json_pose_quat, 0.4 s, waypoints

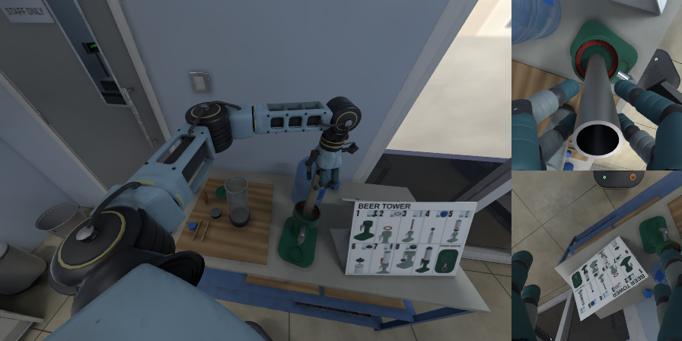R 364 -192 653, 0 0 -100, 0 100 0, 112, tips 19 -66 131, 19 66 131, -19 66 131, -19 -66 131. L 535 158 350, -1 0 -100, -59 -81 1, 30, tips 19 23 131, 19 -23 131, -19 -23 131, -19 23 131. Base. Head 41 42. Camera 116 55 745, 55 49 -68, 66 -75 0
{"right": {"position": [0.364, -0.192, 0.653], "rotation": [0.001, 0.000, -1.000, -0.001], "gripper": 0.112, "thumb": [0.019, -0.066, 0.131], "index": [0.019, 0.066, 0.131], "middle": [-0.019, 0.066, 0.131], "ring": [-0.019, -0.066, 0.131]}, "left": {"position": [0.535, 0.158, 0.350], "rotation": [0.003, 0.950, -0.312, -0.002], "gripper": 0.030, "thumb": [0.019, 0.023, 0.131], "index": [0.019, -0.023, 0.131], "middle": [-0.019, -0.023, 0.131], "ring": [-0.019, 0.023, 0.131]}, "base": [0.000, 0.000, 0.000], "head": [0.723, 0.740]}

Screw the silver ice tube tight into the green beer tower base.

{"right": {"position": [0.365, -0.191, 0.653]}, "left": {"position": [0.535, 0.158, 0.349], "rotation": [-0.001, 0.977, 0.212, 0.001], "gripper": 0.029, "thumb": [0.019, 0.022, 0.131]}, "head": [0.721, 0.740]}
